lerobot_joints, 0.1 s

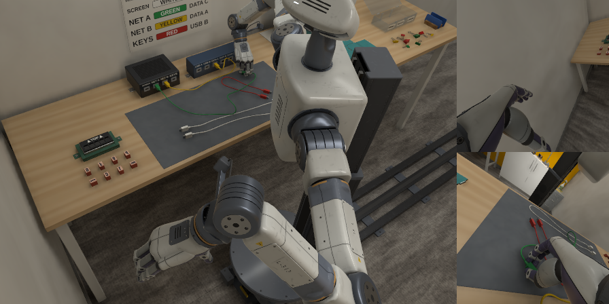R joints 65 100 -118 71 -42 77 22, 142 -631 18, 0 0 -100, -25 97 0, 7, tips 17 37 124, 24 61 126, 6 58 125, -11 43 56, -22 42 51. L joints -4 81 50 112 87 -101 16, 397 483 429, 0 0 -100, -100 0 0, 96, tips 15 12 123, 21 -106 124, 4 -106 125, -13 -107 122, -28 -104 102. Torso joints 713. Base. Camera 344 806 1097, -7 -66 -75, -100 5 4
{"right_j1.pos": 65.1, "right_j2.pos": 99.9, "right_j3.pos": -118.3, "right_j4.pos": 71.1, "right_j5.pos": -41.8, "right_j6.pos": 76.5, "right_j7.pos": 22.4, "right_grip.pos": 8, "right_thumb_x.pos": 17.3, "right_thumb_y.pos": 37.4, "right_thumb_z.pos": 124.0, "right_index_x.pos": 24.4, "right_index_y.pos": 61.1, "right_index_z.pos": 126.3, "right_middle_x.pos": 6.4, "right_middle_y.pos": 58.5, "right_middle_z.pos": 125.4, "right_ring_x.pos": -10.6, "right_ring_y.pos": 43.1, "right_ring_z.pos": 56.1, "right_little_x.pos": -22.1, "right_little_y.pos": 41.7, "right_little_z.pos": 51.0, "left_j1.pos": -4.0, "left_j2.pos": 81.0, "left_j3.pos": 50.0, "left_j4.pos": 112.3, "left_j5.pos": 86.9, "left_j6.pos": -100.5, "left_j7.pos": 15.5, "left_grip.pos": 100, "left_thumb_x.pos": 15.0, "left_thumb_y.pos": 12.0, "left_thumb_z.pos": 123.1, "left_index_x.pos": 21.1, "left_index_y.pos": -105.7, "left_index_z.pos": 124.2, "left_middle_x.pos": 4.0, "left_middle_y.pos": -106.2, "left_middle_z.pos": 125.3, "left_ring_x.pos": -12.6, "left_ring_y.pos": -106.9, "left_ring_z.pos": 121.5, "left_little_x.pos": -28.1, "left_little_y.pos": -104.4, "left_little_z.pos": 102.2, "t1.pos": 712.6, "forward.pos": 0.0, "left.pos": 0.0, "turn_left.pos": 0.0}

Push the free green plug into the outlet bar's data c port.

{"right_j1.pos": 64.9, "right_j2.pos": 99.5, "right_j3.pos": -118.8, "right_j4.pos": 70.8, "right_j5.pos": -41.3, "right_j6.pos": 76.1, "right_j7.pos": 22.0, "right_grip.pos": 0, "right_thumb_x.pos": 17.3, "right_thumb_y.pos": 42.4, "right_thumb_z.pos": 123.0, "right_index_x.pos": 23.4, "right_index_y.pos": 58.1, "right_index_z.pos": 125.3, "right_middle_x.pos": 6.4, "right_middle_y.pos": 56.5, "right_middle_z.pos": 124.4, "right_ring_x.pos": -10.8, "right_ring_y.pos": 43.4, "right_ring_z.pos": 56.0, "right_little_x.pos": -21.5, "right_little_y.pos": 41.1, "right_little_z.pos": 51.0, "left_j1.pos": -4.0, "left_j2.pos": 81.0, "left_j3.pos": 50.0, "left_j4.pos": 112.3, "left_j5.pos": 86.9, "left_j6.pos": -100.5, "left_j7.pos": 15.5, "left_grip.pos": 100, "left_thumb_x.pos": 15.0, "left_thumb_y.pos": 12.0, "left_thumb_z.pos": 123.1, "left_index_x.pos": 21.1, "left_index_y.pos": -105.6, "left_index_z.pos": 124.2, "left_middle_x.pos": 4.0, "left_middle_y.pos": -106.2, "left_middle_z.pos": 125.3, "left_ring_x.pos": -12.6, "left_ring_y.pos": -106.9, "left_ring_z.pos": 121.5, "left_little_x.pos": -28.2, "left_little_y.pos": -104.4, "left_little_z.pos": 102.2, "t1.pos": 712.7, "forward.pos": 0.1, "left.pos": 0.0, "turn_left.pos": 0.0}
